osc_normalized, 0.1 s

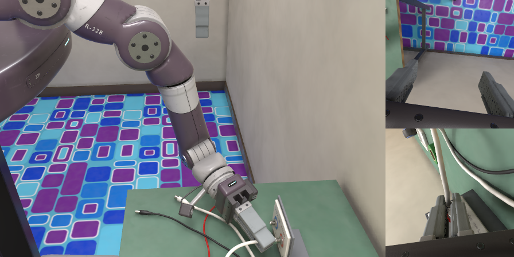R 562 -251 860, 56 -76 -33, -4 37 -93, 11. L 447 172 1119, 0 0 -100, 0 100 0, 94. Base. Camera 450 -711 1410, -3 83 -55, 100 2 -1

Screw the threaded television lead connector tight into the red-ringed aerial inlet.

[0.003, 0.000, -0.003, 0.122, 0.011, -0.001, 0.83, 0.000, 0.000, 0.000, 0.000, 0.000, 0.000, -1.00, 0.000, 0.000, 0.000]
